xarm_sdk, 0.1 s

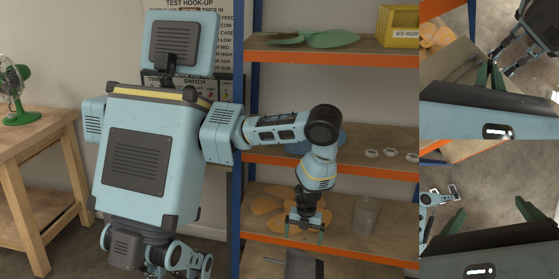R 104 -546 712, 0 -1 -100, 0 -100 1, 110. L 394 1 949, -58 -45 -68, -65 76 5, 11. Base. Camera -914 -599 1611, 83 35 -44, 37 -93 -3
right.set_servo_cartesian([104.1, -546.1, 712.3, 179.4, 0.3, 0.3])
right.set_gripper_position(850)
left.set_servo_cartesian([393.8, 1.1, 948.6, 175.8, -46.6, -136.5])
left.set_gripper_position(83)
base.move(0.0, 0.0, 0.0)

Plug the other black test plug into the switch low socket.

right.set_servo_cartesian([103.5, -545.4, 713.0, 179.4, 0.2, 0.3])
left.set_servo_cartesian([394.4, 4.5, 948.5, 176.2, -45.8, -133.4])
left.set_gripper_position(2)
base.move(-0.1, 0.2, 0.0)
